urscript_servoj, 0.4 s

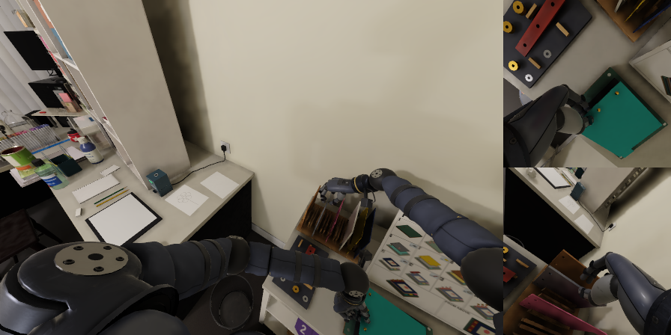R joints 77 10 -92 37 124 -55 -74, 677 -22 181, 8 6 -99, 11 99 7, 13, tips 15 33 125, 24 61 126, 6 61 125, -10 40 66, -22 39 60. L joints 38 -4 -76 76 42 -73 147, 381 -214 54, -16 -80 -58, -21 -55 81, 0, tips 14 -42 124, 23 -55 125, 5 -52 127, -10 -43 56, -22 -42 51. Torso joints 798. Base. Camera 125 41 740, 67 37 -64, 48 -88 0
servoj([1.3379, 0.1751, -1.6101, 0.6526, 2.1604, -0.9532, -1.2843]) # right
rq_move(220) # right
set_thumb([0.015, 0.033, 0.125]) # right
set_index([0.024, 0.061, 0.126]) # right
set_middle([0.006, 0.061, 0.125]) # right
set_ring([-0.010, 0.040, 0.066]) # right
set_little([-0.022, 0.039, 0.060]) # right
servoj([0.6682, -0.0698, -1.3315, 1.3328, 0.7257, -1.2817, 2.5657]) # left
rq_move(255) # left
set_thumb([0.014, -0.042, 0.124]) # left
set_index([0.023, -0.055, 0.125]) # left
set_middle([0.005, -0.052, 0.127]) # left
set_ring([-0.010, -0.043, 0.056]) # left
set_little([-0.022, -0.042, 0.051]) # left
set_torso([0.798])
set_base([0.000, 0.000, 0.0000])

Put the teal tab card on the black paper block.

servoj([1.3232, 0.1764, -1.6076, 0.6515, 2.1618, -0.9460, -1.2980]) # right
rq_move(221) # right
set_little([-0.021, 0.039, 0.060]) # right
servoj([0.6987, -0.0801, -1.3534, 1.2968, 0.7939, -1.2783, 2.6036]) # left
set_thumb([0.014, -0.046, 0.122]) # left
set_index([0.023, -0.052, 0.124]) # left
set_middle([0.005, -0.049, 0.125]) # left
set_ring([-0.011, -0.042, 0.056]) # left
set_little([-0.021, -0.041, 0.051]) # left
set_base([0.000, 0.000, 0.0001])
